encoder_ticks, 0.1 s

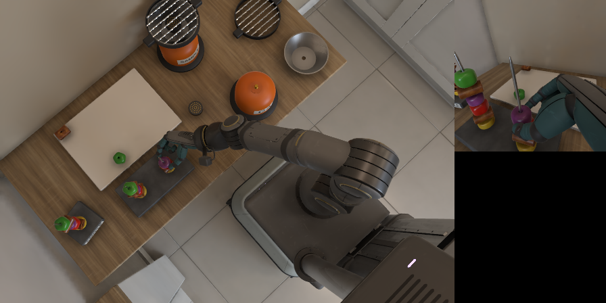R joints -15 -1 7 138 112 29 -69, 388 267 97, -11 76 -64, 99 14 0, 16, tips 12 18 104, 13 55 105, 5 37 56. Torso joints 529. Base. Camera 182 243 1084, 12 -11 -99, -66 -75 0
1877,2036,2131,3619,3325,2379,1261,16,12,18,104,13,55,105,5,37,56,529,0,0,2048

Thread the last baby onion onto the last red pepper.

1877,2039,2131,3618,3329,2380,1256,15,13,17,104,13,55,105,5,37,56,529,0,0,2048
